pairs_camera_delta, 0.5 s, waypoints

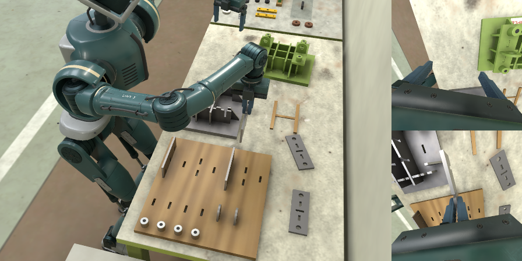R 165 -67 1284, 0 70 71, 97 18 -17, 6. L 135 -439 1638, -1 70 72, 81 42 -40, 110. Base. Camera 1875, 0 -70 -71

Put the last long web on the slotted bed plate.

R: position x=-41 y=-102 z=+131 rotation rx=+0.2 ry=+0.0 rz=-0.1 grip=-6 | L: position x=+0 y=+0 z=-1 rotation rx=+0.0 ry=+0.1 rz=-0.1
